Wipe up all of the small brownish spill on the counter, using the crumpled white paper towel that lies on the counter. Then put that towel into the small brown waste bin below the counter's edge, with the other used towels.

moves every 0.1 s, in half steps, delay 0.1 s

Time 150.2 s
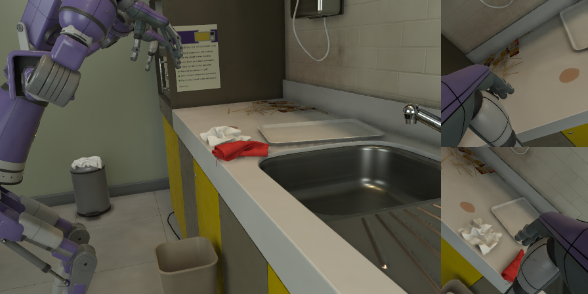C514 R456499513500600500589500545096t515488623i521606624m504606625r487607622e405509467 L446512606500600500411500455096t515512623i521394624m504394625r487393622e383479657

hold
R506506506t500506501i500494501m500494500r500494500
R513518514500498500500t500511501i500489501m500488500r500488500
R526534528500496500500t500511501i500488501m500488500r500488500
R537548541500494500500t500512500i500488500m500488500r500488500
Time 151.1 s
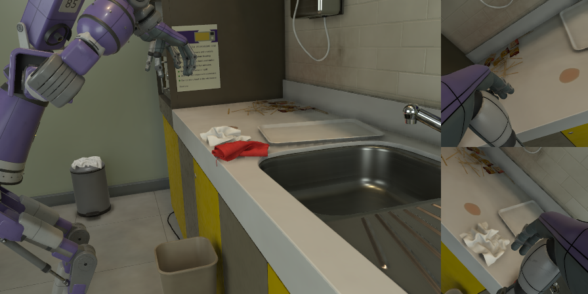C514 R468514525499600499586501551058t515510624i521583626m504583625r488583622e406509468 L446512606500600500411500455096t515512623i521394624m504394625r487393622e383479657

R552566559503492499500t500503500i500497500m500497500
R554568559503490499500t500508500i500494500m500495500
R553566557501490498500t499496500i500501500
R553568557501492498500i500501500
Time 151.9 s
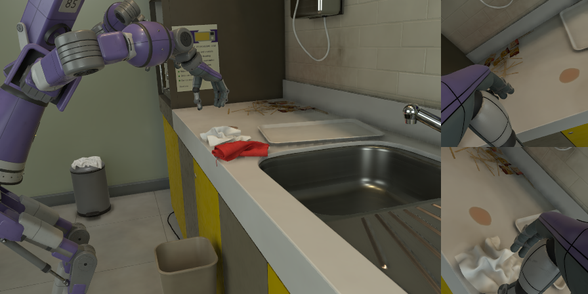C514 R489542549499600499579501562051t515514624i521580625m504580625r488581622e418495479 L446512606500600500411500455096t515512623i521394624m504394625r487393622e383479657

R541550546501492498500
R531538535
R519522520501498498500
hold
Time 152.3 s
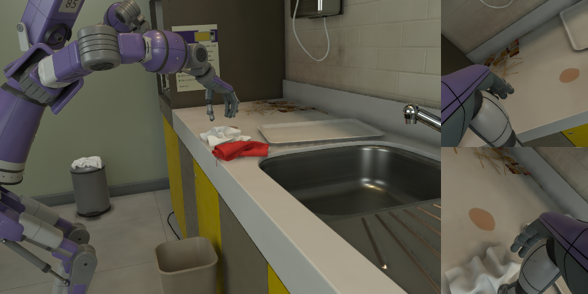C514 R497552558500600499576501565052t515514624i521580625m504580625r488581622e426493489 L446512606500600500411500455096t515512623i521394624m504394625r487393622e383479657

R502500501
hold
hold
R500510500
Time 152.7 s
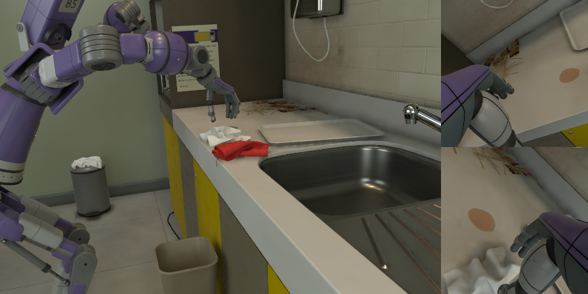C514 R498552558500600500576500565052t515513624i521580625m504580625r488581622e427493490 L446512606500600500411500455096t515512623i521394624m504394625r487393622e383479657

R500524500
R500538500
R500542500
R500544500
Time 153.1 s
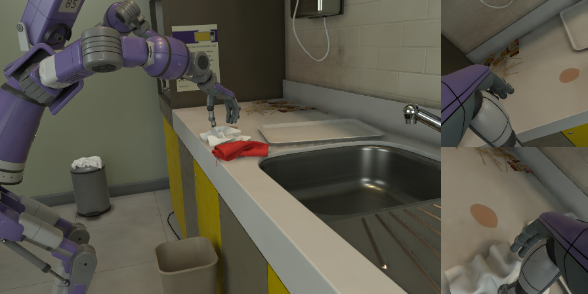C514 R498558558500600500576500565052t515513624i521580625m504580625r488581622e427494491 L446512606500600500411500455096t515512623i521394624m504394625r487393622e383479657

R500540500
R500534500
R500528500
R500522500
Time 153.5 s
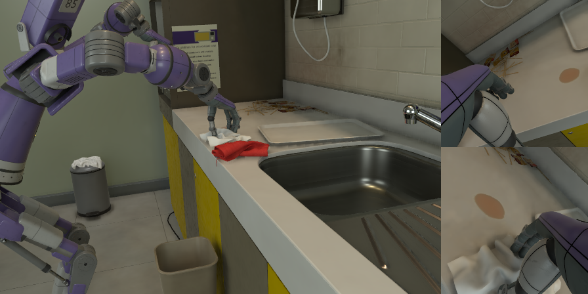C514 R498565558500600500576500565052t515513624i521580625m504580625r488581622e429496491 L446512606500600500411500455096t515512623i521394624m504394625r487393622e383479657

R500520500
R500518500m500501500
R499518497
hold
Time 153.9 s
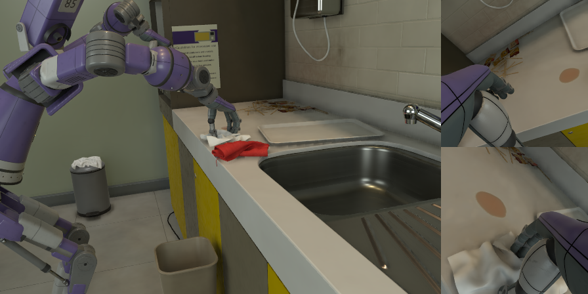C514 R498567559500600500576500565053t514512624i521580625m504579625r488581622e429496492 L446512606501600500411500455096t515512623i521394624m504394625r487393622e383479657

Rt501502501
Rt502502501m500502501
R499514502
R502508508
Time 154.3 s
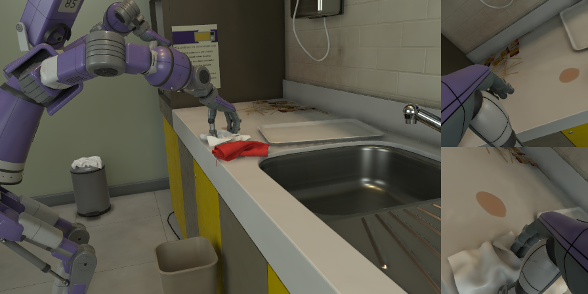C514 R498567559500600500576500565052t514513624i521580625m504580625r488581622e429496492 L446512606500600500411500455096t515512623i521394624m504394625r487393622e383479657

R503504520
R505504532t503503500
R506506542
R508506543
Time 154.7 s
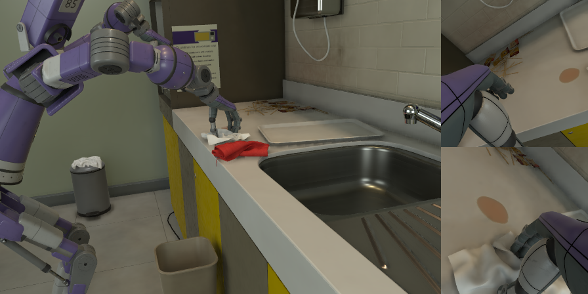C514 R498567563500600500576500565052t515513625i521580625m504580625r488581622e431495495 L446512606500600500411500455096t515512623i521394624m504394625r487393622e383479657

R511506543
R511506543t501502500
R513506543
R514506542
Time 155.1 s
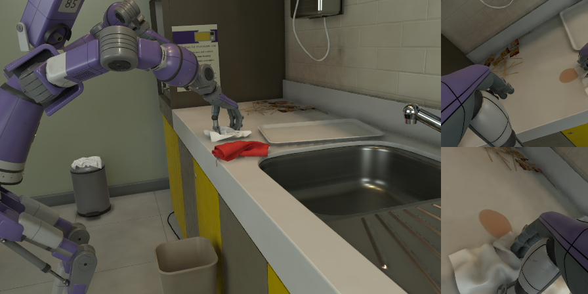C514 R500567572500600500576500565052t516513625i521580625m504580625r488581622e435494503 L446512606500600500411500455096t515512623i521394624m504394625r487393622e383479657

R516506541
R517506539
R517506539
R519506540
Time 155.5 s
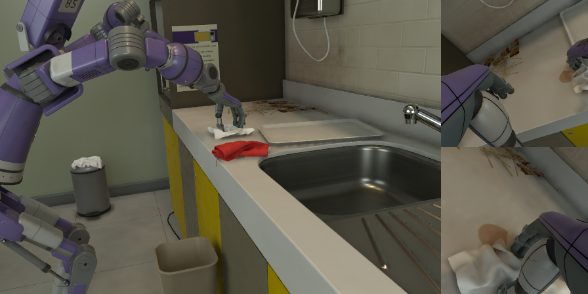C514 R504567581500600500576500565052t516514625i521580625m504580625r488581622e438494511 L446512606500600500411500455096t515512623i521394624m504394625r487393622e383479657

R520506538t500501499
R521506537m500502501
R514504537
R501504539e509510530
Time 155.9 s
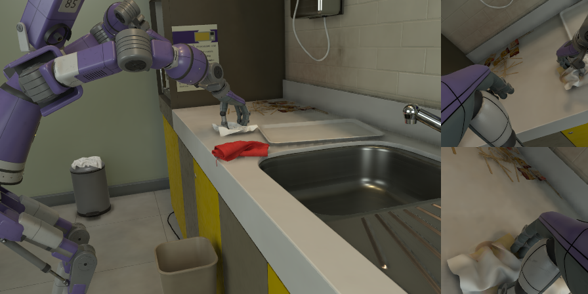C514 R508567588500600500576500565050t516514624i521580625m504579625r488581622e441496520 L446512606500600500411500455096t515512623i521394624m504394625r487393622e383479657

R483504532t499499501e504508509
R468504521m500503501e498498495
R462504502m501503501
R466506483
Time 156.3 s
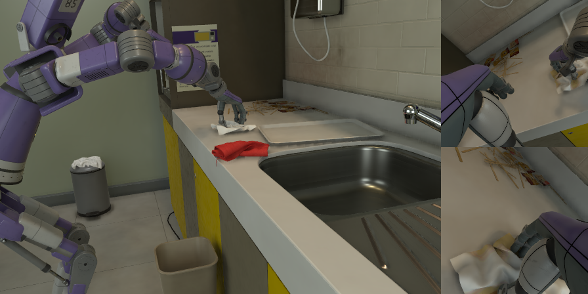C514 R504567594501600500576499565052t514514624i521580625m504582626r488581622e441496522 L446512606500600500411500455096t515512623i521394624m504394625r487393622e383479657

R481506469t501499500m501500500
R501506462m500497500
R518506467
R532506479t500498500m499497500
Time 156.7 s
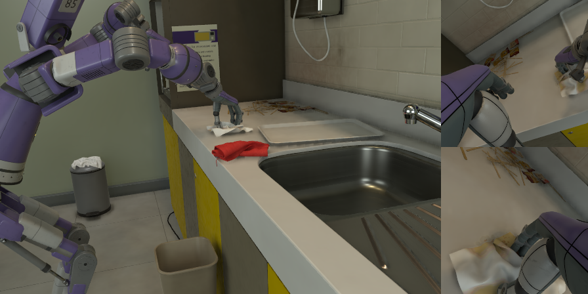C514 R502567588501600501576499565053t516514625i521580625m505582626r488581622e440495516 L446512606500600500411500455096t515512623i521394624m504394625r487393622e383479657

R536506497t499499500m499498500
R533506514m499499500
R523504529
R508504539m500502500
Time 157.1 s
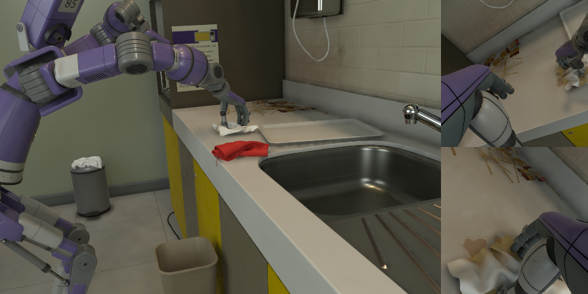C514 R508567589500600500576500565053t515511625i521580625m504578625r488581622e441498519 L446512606500600500411500455096t515512623i521394624m504394625r487393622e383479657

R490504535t500503499
R473504528m500503500
R464504512e498496487
R461504497t501501500e494498469
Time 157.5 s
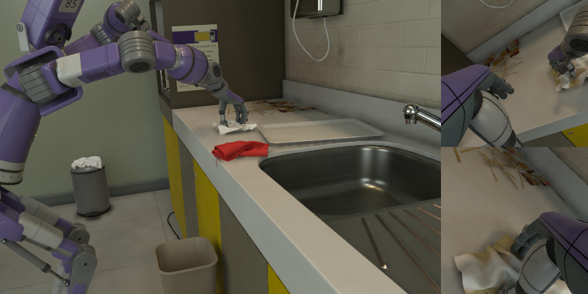C514 R506567595501600500576500565052t514514624i521580625m504580625r488581622e442497524 L446512606500600500411500455096t515512623i521394624m504394625r487393622e383479657

R469504478t501500501
R480504466t501499501
R499504461
R516504463t500497500
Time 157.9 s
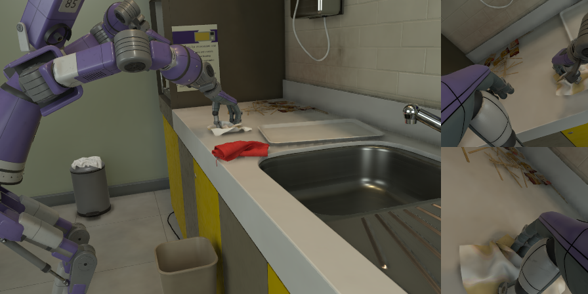C514 R500567591501600500576499565050t516516624i521581625m504581625r488581622e440496517 L446512606500600500411500455096t515512623i521394624m504394625r487393622e383479657

R528504474t499496500m500499500
R536504488t498497500
R538504505
R534504521t498500500
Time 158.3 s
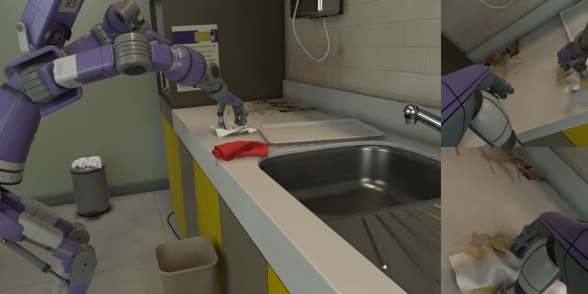C514 R506567587500600500576500565053t516512624i521580625m504580625r488581622e440498516 L446512606500600500411500455096t515512623i521394624m504394625r487393622e383479657

R521504532t498501500
R506504540m501501501
R489504537t500502500i500502500
R474504531
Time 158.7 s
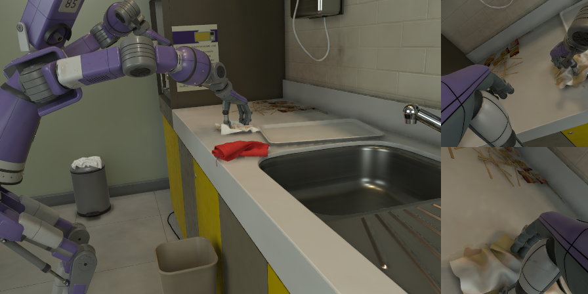C514 R509567594500600500576500565053t513511624i521580625m504580625r488581622e442500524 L446512606500600500411500455096t515512623i521394624m504394625r487393622e383479657

R469504519t501502500
R472504510t501502500
R481504501
Rt502501500i500499500
